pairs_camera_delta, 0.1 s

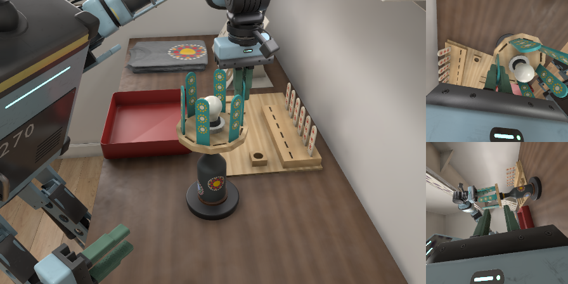R -143 156 564, 61 -48 63, 1 80 60, 30. L 61 -103 766, 0 80 60, -97 15 -19, 6. Base. Camera 695, -1 -79 -61

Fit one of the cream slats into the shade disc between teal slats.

R: position x=+0 y=+0 z=+0 | L: position x=+0 y=+0 z=+0 rotation rx=+0.0 ry=-0.1 rz=+0.1 grip=+2 | base forward=+0 left=+0 turn_left=+0.0
